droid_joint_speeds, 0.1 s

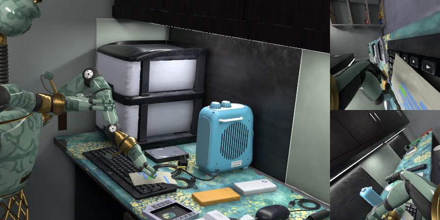R joints 144 27 81 138 44 69 23, 352 56 302, 41 91 -4, 91 -41 -8, 81, tips 13 -10 103, 18 89 104, 3 90 105. L joints 135 20 21 111 10 28 -99, 512 144 43, 63 36 -69, -51 86 -2, 4, tips 15 -26 91, 15 -49 92, 6 -37 57. Torso joints 552. Camera 828 -1213 630, -20 95 -25, 97 22 5

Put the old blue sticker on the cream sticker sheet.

[0.00, 0.00, 0.00, 0.00, 0.00, 0.00, 0.00, 0.00, 0.000, 0.000, 0.000, 0.000, 0.000, 0.000, 0.000, 0.000, 0.000, -0.24, 0.02, 0.05, 0.01, -0.14, 0.21, 0.05, 1.00, 0.000, 0.000, 0.000, 0.000, 0.000, 0.000, 0.000, 0.000, 0.000, 0.000]
